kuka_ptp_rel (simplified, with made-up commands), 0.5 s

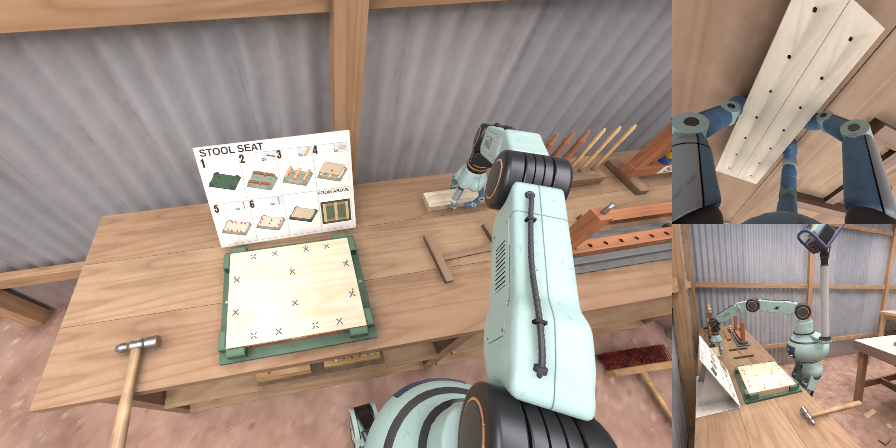R joints 27 74 42 3 59 152, 600 -319 799, 0 0 -100, -100 0 0, 57, tips 0 -54 147, 19 20 143, -19 20 143. Torso joints 309. Base. Head -10 54. Camera 42 198 1552, 58 -10 -81, -17 -99 0

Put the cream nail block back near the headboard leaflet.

PTP_REL {A1 -0.03, A2 1.51, A3 -1.76, A4 -0.02, A5 0.35, A6 0.30}
GRIP(42.4)
